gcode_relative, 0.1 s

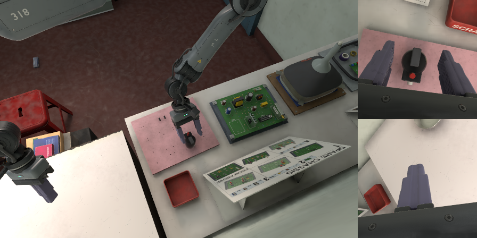R 360 -272 275, 59 -5 -81, -55 -75 -36, 0. L 378 207 107, 62 -7 -78, -12 -99 0, 63. Base. Camera 644 -26 970, -37 24 -90, 56 83 0

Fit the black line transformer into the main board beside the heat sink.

T1 G91 G1 X0.0 Y0.0 Z0.0 A0.0 B0.0 C0.0 S0.3
T2 G91 G1 X0.4 Y-0.1 Z-4.6 A0.0 B0.0 C-0.5 S63.1
